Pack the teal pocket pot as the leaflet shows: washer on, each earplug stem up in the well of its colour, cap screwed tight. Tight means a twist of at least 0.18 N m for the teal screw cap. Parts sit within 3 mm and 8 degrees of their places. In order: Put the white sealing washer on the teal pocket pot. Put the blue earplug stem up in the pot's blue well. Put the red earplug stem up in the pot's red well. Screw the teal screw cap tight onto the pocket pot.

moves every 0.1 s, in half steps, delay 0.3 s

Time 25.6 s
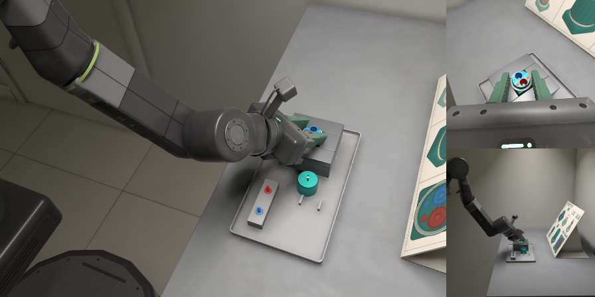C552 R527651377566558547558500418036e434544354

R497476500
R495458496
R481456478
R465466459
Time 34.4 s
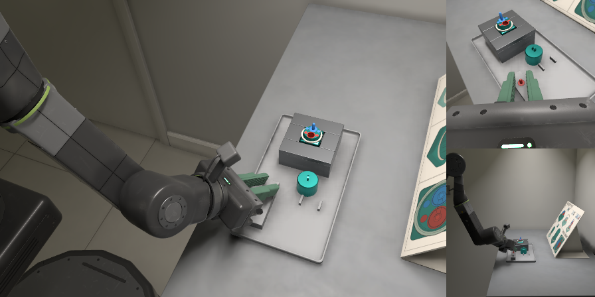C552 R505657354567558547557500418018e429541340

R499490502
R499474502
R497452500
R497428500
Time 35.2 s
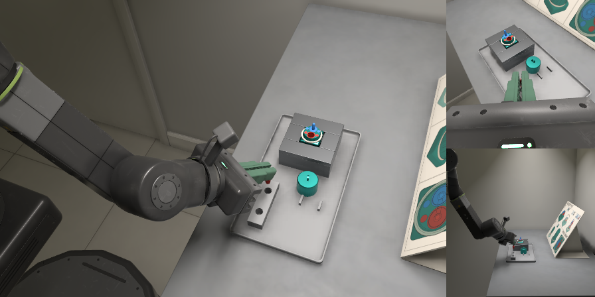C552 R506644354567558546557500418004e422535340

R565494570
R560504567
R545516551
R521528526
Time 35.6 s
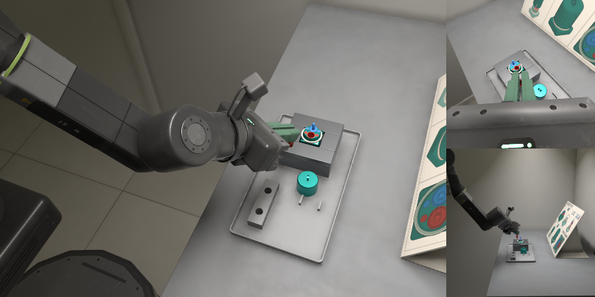C552 R517636366566558547558500418004e419533345

R505526506
hold
R497502500
hold
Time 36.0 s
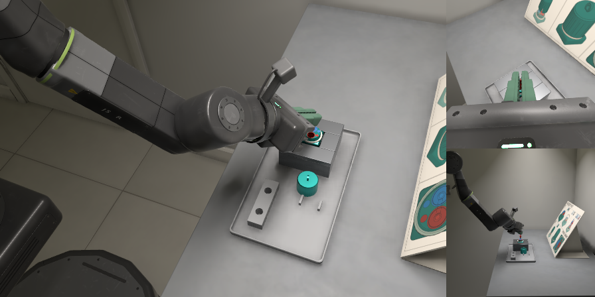C552 R526640375566558547558500418004e427538351

hold
hold
hold
R497498498
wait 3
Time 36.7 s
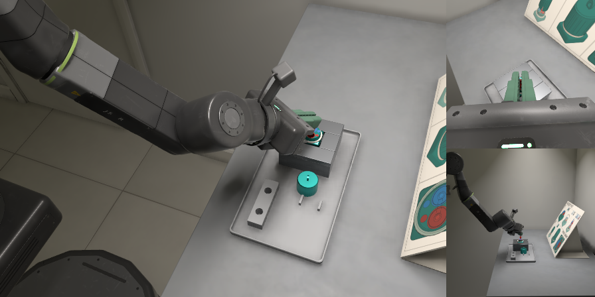C552 R526642375567558547558500418004e428539352

R497506500
R497512500
R497514500
R497514500
R497514500
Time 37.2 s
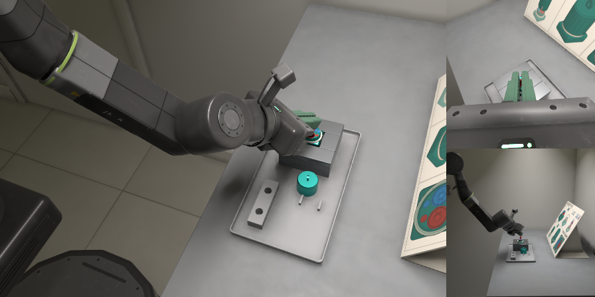C552 R526642375567558547558500418004e428539352

R500512500
hold
R497500500
hold
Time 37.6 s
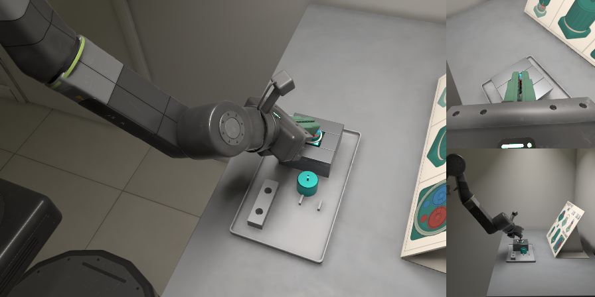C552 R525646375567558547558500418004e430541352

hold
R497500500500500500540
R497500500500500500540
R497500500500500500540
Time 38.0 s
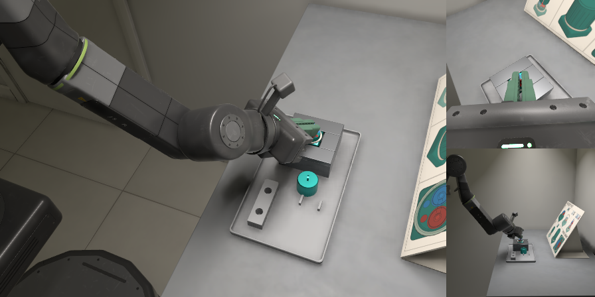C552 R526647375567558547558500418004e431541352

R498498499500500500534
hold
hold
hold
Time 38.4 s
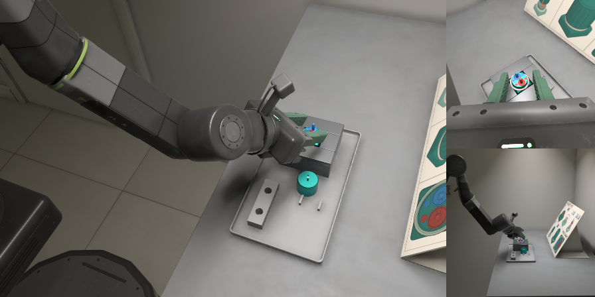C552 R526647375567558547558500418040e431541352

hold
R499496502500502500500
R499488502499508502500
R498480499498514506500
R498478499500522510500
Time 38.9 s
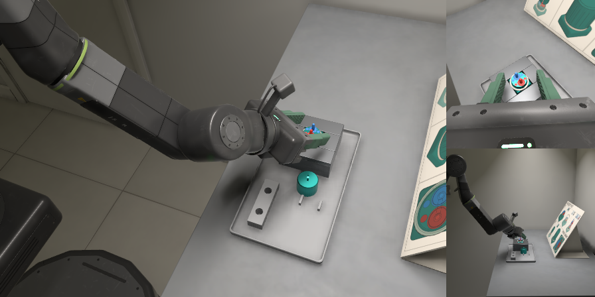C552 R526647375567558547558500418052e431541352

R500482497502528511500
R499486494502532514500
R497488490502532514500
R497490488502532511500
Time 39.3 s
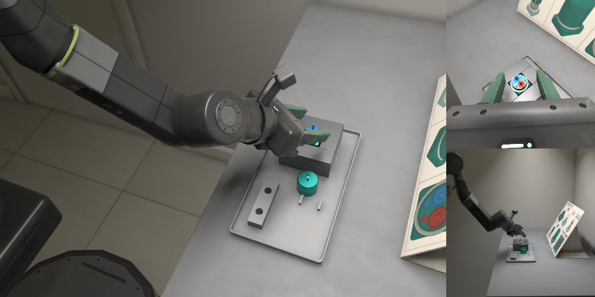C552 R526643375569561540549503413052e427538355

R497492488503534512500
R496498485503534512500
R498500483503532512500
R495500486504532511500
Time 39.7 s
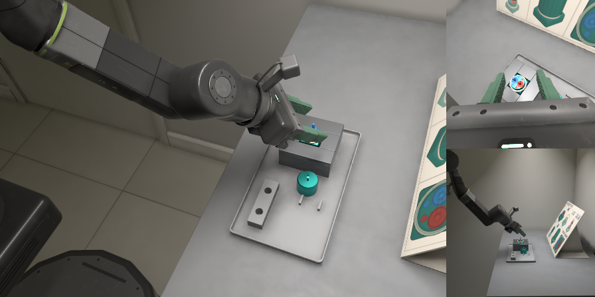C552 R526641373570567524526508404052e422535359

R495500486504532511500
R496500485504534511500
R496500485504534511500
R494502485504532511500
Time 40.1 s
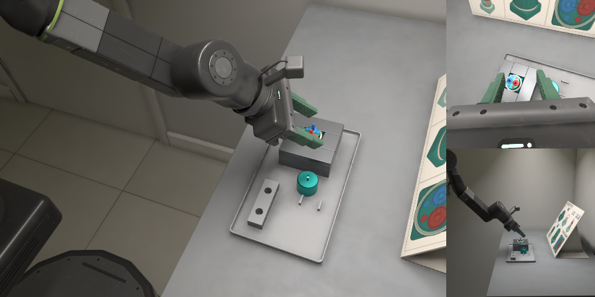C552 R525641369568573509500513401052e421534362

R494502485504532511500
R495504486504534511500
R495504486504534508500
R495504486504534508500
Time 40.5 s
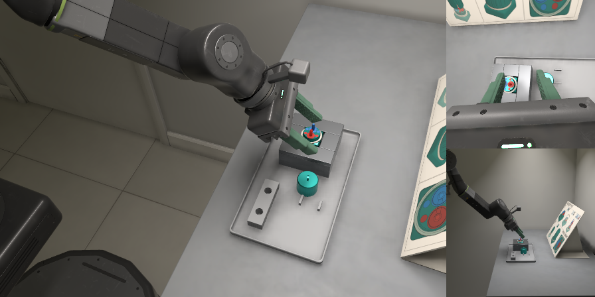C552 R525642366562578496473516405052e421535364

R495504486506532509500
R495504486506532509500
R494506488506534509500
R496506489506534509500
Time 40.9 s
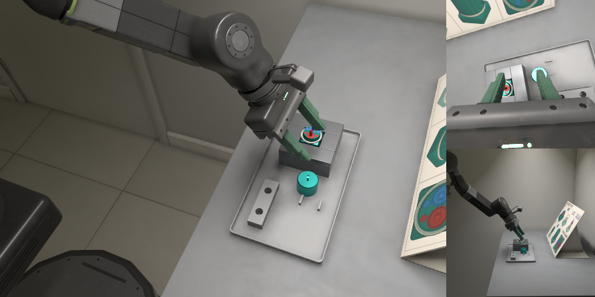C552 R524643363554582485452516414052e422536367

R496506489506532509500
R494508491506532509500
R494510491504534511500
R494508491504534511500
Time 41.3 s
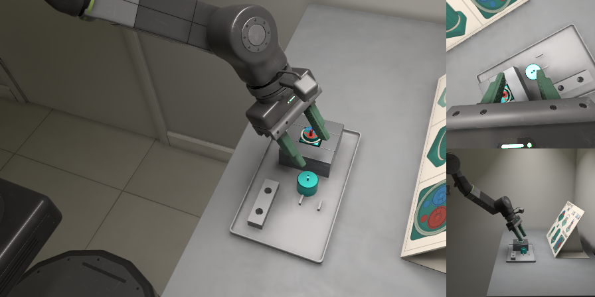C552 R523644360542587475428515432052e425539368

R494510491506532509500
R493510492506532509500
R495510494504534511500
R495510494504534511500
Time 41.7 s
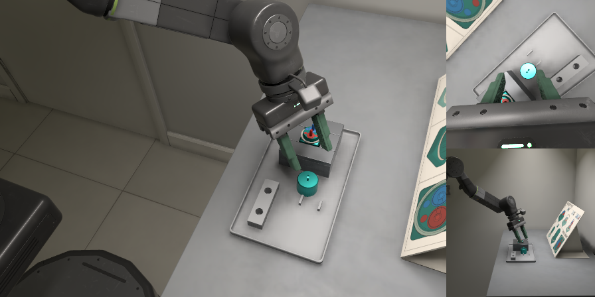C552 R523647358528591470412511454052e430543369

R495510494506532512500
R495508494506530509500
R495508496504526508500
R497502498502514507500
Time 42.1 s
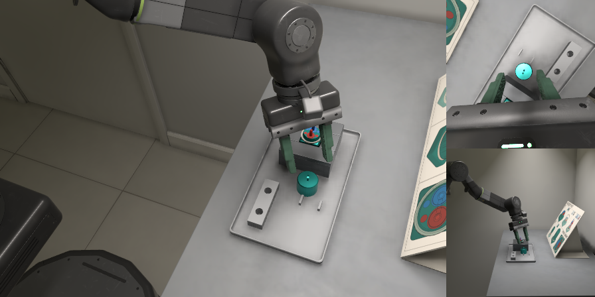C552 R522649357515594469403507475052e435548370

R497500498500504503500
hold
hold
R499512502513500500500
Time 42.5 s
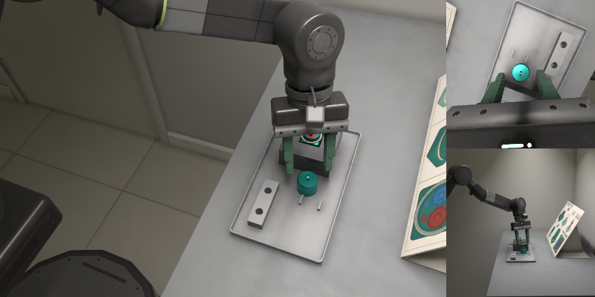C552 R521651356501596471400500495052e439552369

R498526499524500501500
R498532496529500501500
R498534499530500500500
R497532500527500500500
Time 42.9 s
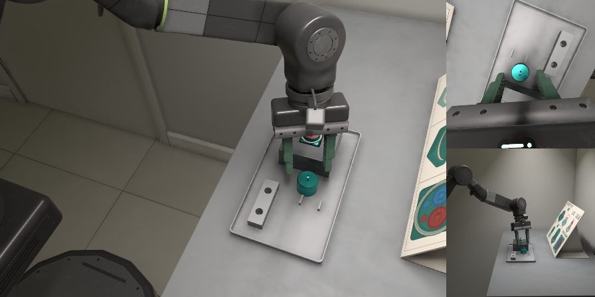C552 R521652356501596472400499496052e440552369

R497526500520500500500
R498514499510500500500
R498504499
hold
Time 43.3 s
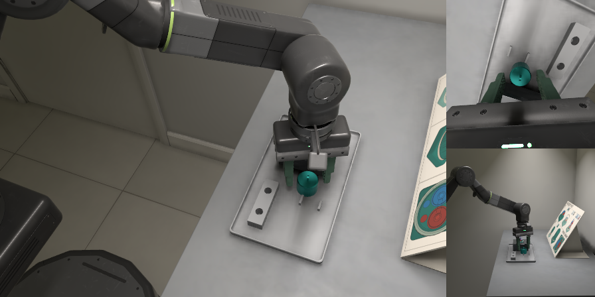C552 R521660356500600495400500496052e442554363

hold
R497498500500500500479
hold
hold
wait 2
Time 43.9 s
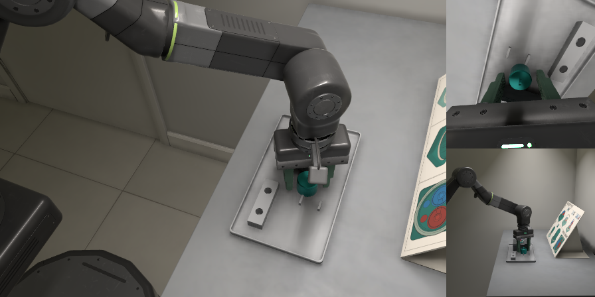C552 R521662356500600500400500496052e443554362

hold
R498494499
R498480499501498498493
R497460500501492498504
R497436500500482500500
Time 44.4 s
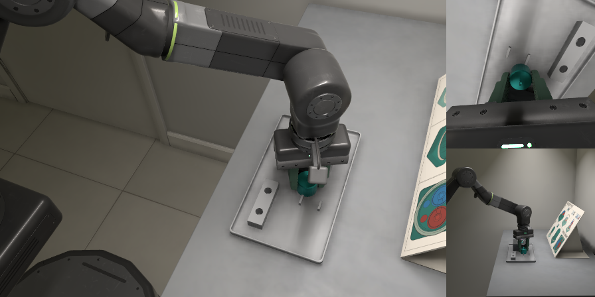C552 R521662356500600500400500496036e443554362

R499422502500474500500
R500428510500470500500
R501444523500470500500
R504466535499470502500
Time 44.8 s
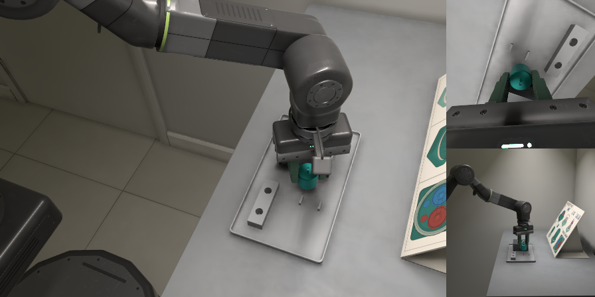C552 R521654356500600500401500489036e440551361

R507482545500468500500
R509496554500468500500
R510502560500468500500
R508506553500474500500
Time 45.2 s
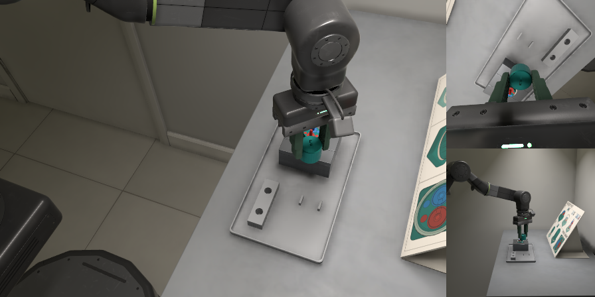C552 R522642361500600500406500466036e436548363

R505502541501480498500
R501500523503488500500
hold
R498498499500500500500
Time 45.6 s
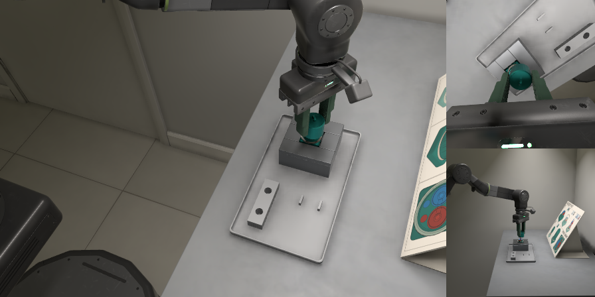C552 R525642373500600500416500446036e438551369

hold
R497500498
R497510498
R497522498
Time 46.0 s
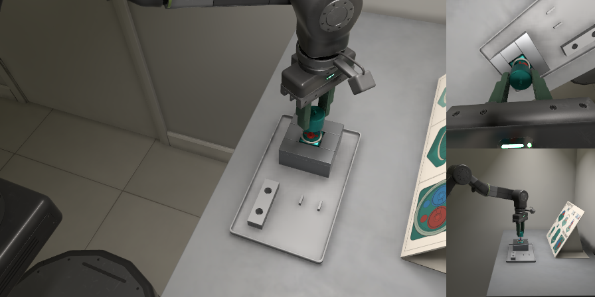C552 R525642376500600501419500441036e438551370

R497522498
R498516499
R498512499
R497512500500508500500
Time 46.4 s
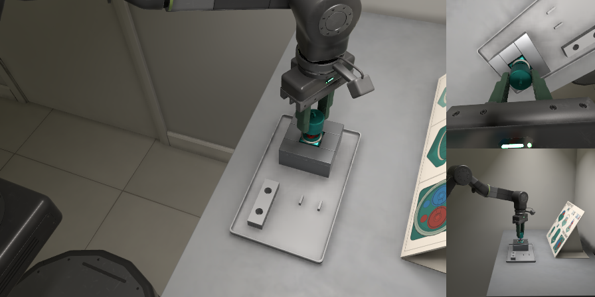C552 R525645376500600500419500441036e439552370

R496506499500544500500
R497500498500584500500
R497500498500604500500
R497500498500606500500
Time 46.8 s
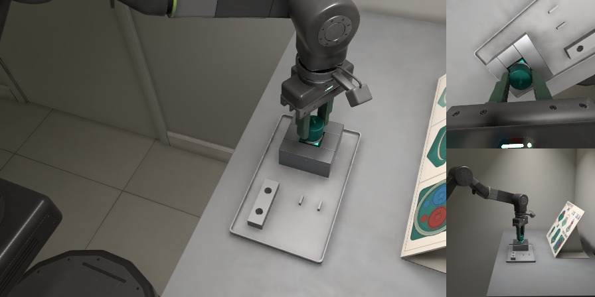C552 R525649376500600500418500443036e440553371

R497500498500606500500
R497500498500606500500
R497500498500606500500
R497500498500606500500
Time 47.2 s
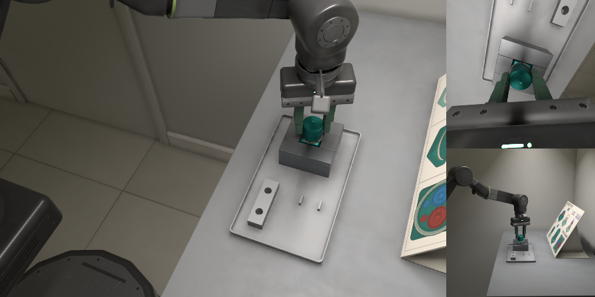C552 R525649376500600500401500512036e440553371

R497500498499606502500
R496500499499606502500
R496500499500606500500
R497500498500606500500
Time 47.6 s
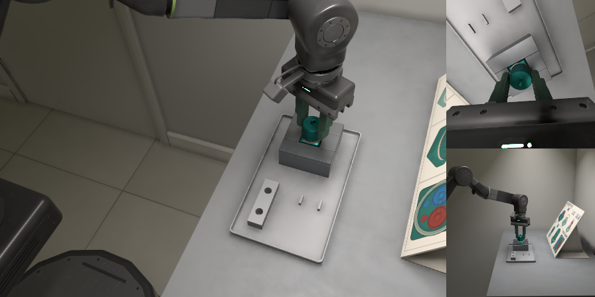C552 R525649376501600500440500580036e440553371

R497500498500606500500
R496500499500606500500
R497500500500606500500
R497500500500606500500
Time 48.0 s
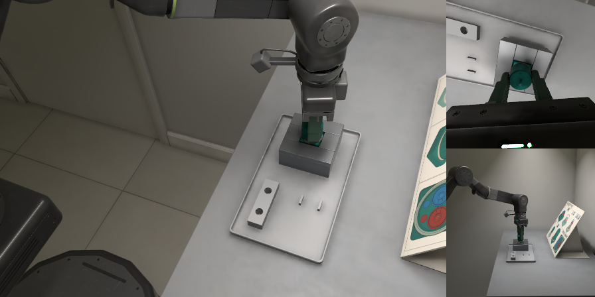C552 R525649376500600500518500598036e440553371

R497500500500608500500
R497500500500608500500
R497500500500606500500
R497500500500606500500
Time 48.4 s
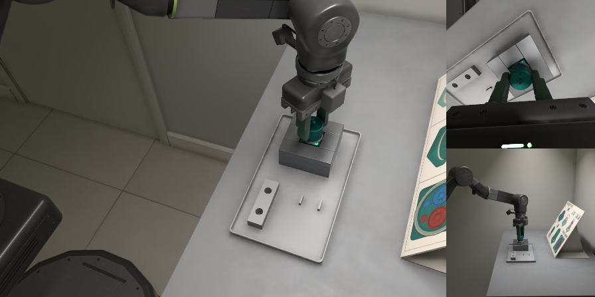C552 R525649376500600500578500563036e440553371

R497500500500606500500
R497500500500606500500
R498500499501606498500
R498500499501598498500
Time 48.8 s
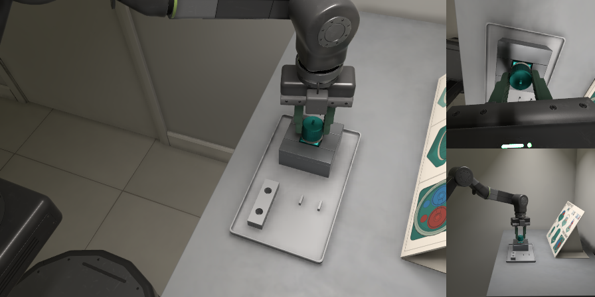C552 R525649376500600500597500476036e440554371

R498500499500560500500
R497500500500520500500
R497500500500504500500
hold
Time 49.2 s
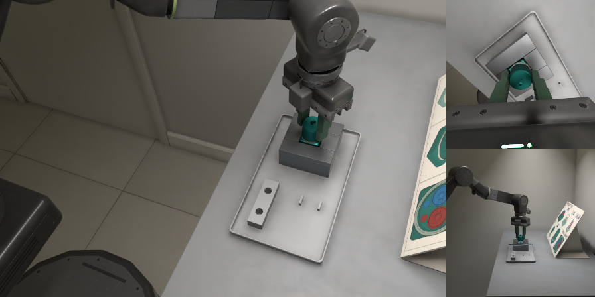C552 R525649376500600500551500414036e440553371

hold
R497500498500498500510
R497500498500498500507
hold
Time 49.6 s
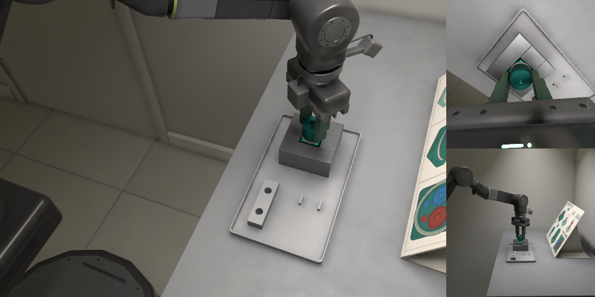C552 R525649376500600500542500409036e440554371

hold
hold
hold
R497496500500492500500
R497498500500456500500
